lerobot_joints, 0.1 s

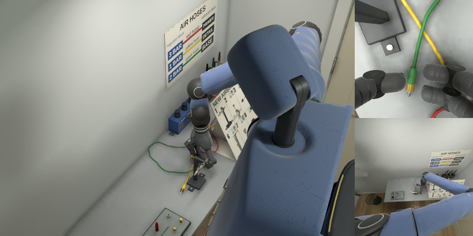R joints 27 80 -60 115 -67 -14 149, 411 -532 24, -12 9 -99, 86 -49 -15, 19, tips 0 -21 159, 15 20 160, -15 20 160. Torso joints 871. Base. Camera -10 582 1391, 32 -66 -68, -90 -43 -1
{"j1.pos": 26.8, "j2.pos": 80.2, "j3.pos": -60.4, "j4.pos": 115.5, "j5.pos": -67.0, "j6.pos": -14.4, "j7.pos": 148.6, "grip.pos": 12, "thumb_x.pos": 0.0, "thumb_y.pos": -21.3, "thumb_z.pos": 158.6, "index_x.pos": 15.2, "index_y.pos": 19.7, "index_z.pos": 159.5, "middle_x.pos": -15.2, "middle_y.pos": 20.0, "middle_z.pos": 159.7, "t1.pos": 871.2, "forward.pos": 0.0, "left.pos": 0.0, "turn_left.pos": 0.0}

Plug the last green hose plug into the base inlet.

{"j1.pos": 26.0, "j2.pos": 80.2, "j3.pos": -60.7, "j4.pos": 115.9, "j5.pos": -65.8, "j6.pos": -15.9, "j7.pos": 151.6, "grip.pos": 12, "thumb_x.pos": 0.0, "thumb_y.pos": -22.2, "thumb_z.pos": 159.0, "index_x.pos": 15.2, "index_y.pos": 19.6, "index_z.pos": 159.6, "middle_x.pos": -15.2, "middle_y.pos": 20.5, "middle_z.pos": 159.8, "t1.pos": 871.2, "forward.pos": 0.1, "left.pos": 0.0, "turn_left.pos": 0.0}
